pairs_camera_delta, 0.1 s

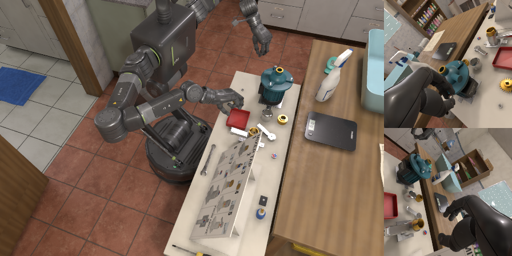R 168 -76 1153, 47 64 61, 81 -58 -2, 35, tips 15 22 124, 23 72 126, 6 72 125, -10 40 66, -21 39 59. L 332 -369 1389, 12 60 79, -59 -60 54, 4, tips 15 -37 124, 24 -57 126, 6 -55 125, -10 -43 56, -22 -41 51. Base. Camera 1976, -4 -57 -82

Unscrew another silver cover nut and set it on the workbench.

R: position x=+0 y=-1 z=+0 rotation rx=+0.0 ry=+0.0 rz=+0.1 grip=+1 thumb thumb_x=+0 thumb_y=-1 thumb_z=+0 middle middle_x=+0 middle_y=+0 middle_z=+0 ring ring_x=-1 ring_y=+0 ring_z=+0 little little_x=+0 little_y=-1 little_z=+0 | L: position x=-38 y=-5 z=+47 rotation rx=+1.0 ry=+6.6 rz=+17.3 grip=-4 thumb thumb_x=+1 thumb_y=-12 thumb_z=-4 index index_x=-2 index_y=+7 index_z=-3 middle middle_x=+0 middle_y=+5 middle_z=-2 ring ring_x=+0 ring_y=+0 ring_z=+0 little little_x=+1 little_y=+1 little_z=+0 | base forward=+0 left=+0 turn_left=+0.0
